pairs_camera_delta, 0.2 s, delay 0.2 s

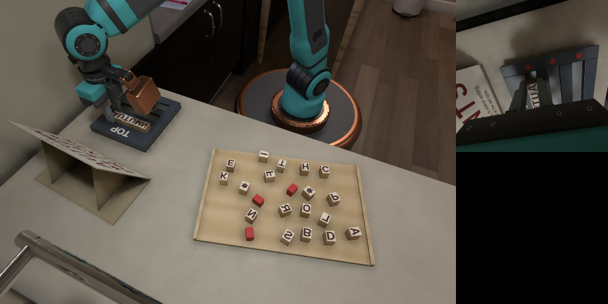R -299 -100 763, -2 61 79, 41 -72 56, 21. Camera 1363, 2 -61 -79

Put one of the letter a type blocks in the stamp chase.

position x=+0 y=+0 z=-1 rotation rx=+0.1 ry=+0.1 rz=+0.0 grip=+15
